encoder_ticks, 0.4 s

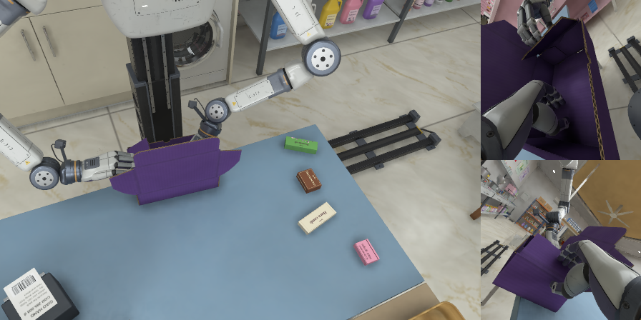R joints -1 60 -59 89 -12 52 29, 269 -186 912, 17 68 -72, 10 71 69, 45, tips 15 18 124, 21 80 126, 4 76 125, -12 76 122, -27 79 110. L joints 47 27 -121 103 -12 -39 61, 286 -7 839, 16 1 -99, -32 94 -4, 26, tips 15 -26 124, 21 -67 126, 4 -67 126, -12 -68 121, -28 -70 109. Torso joints 918. Base. Camera 916 -237 1856, -49 31 -81, 42 90 9
2041,2725,1381,3056,1916,2640,2382,45,15,18,124,21,80,126,4,76,125,-12,76,122,-27,79,110,2585,2350,674,3218,1906,1609,2741,26,15,-26,124,21,-67,126,4,-67,126,-12,-68,121,-28,-70,109,918,0,0,2048

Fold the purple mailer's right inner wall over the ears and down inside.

2168,2769,1233,3204,1704,2315,2548,19,16,38,121,20,69,124,4,70,124,-12,73,122,-27,75,110,2573,2354,680,3203,1887,1625,2751,26,20,-26,125,21,-68,126,4,-67,125,-13,-68,121,-28,-70,109,917,0,0,2048
